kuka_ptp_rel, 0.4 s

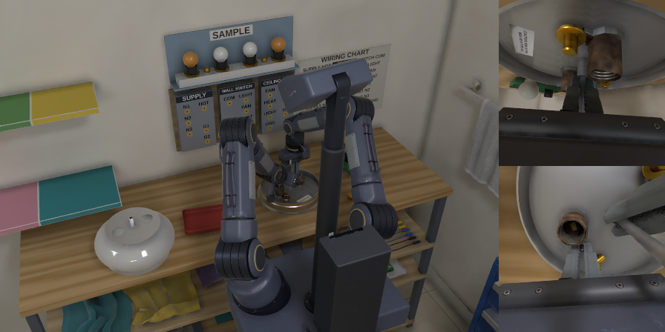R joints -2 49 2 77 -26 57 12, 568 -183 904, 0 0 -100, -12 99 0, 6. L joints -35 54 -7 101 -29 -11 7, 515 -144 922, 47 -57 -68, 77 64 0, 7. Torso joints 532. Base. Camera -819 460 2042, 77 -26 -58, -34 -94 -3

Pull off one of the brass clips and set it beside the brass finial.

R: PTP_REL {A1 -0.33, A2 -1.24, A3 0.15, A4 0.11, A5 0.24, A6 1.13, A7 -0.11}
R: GRIP(0.0)
L: PTP_REL {A1 -0.27, A2 -0.11, A3 -0.23, A4 0.25, A5 0.17, A6 -0.20, A7 -0.01}
L: GRIP(0.4)
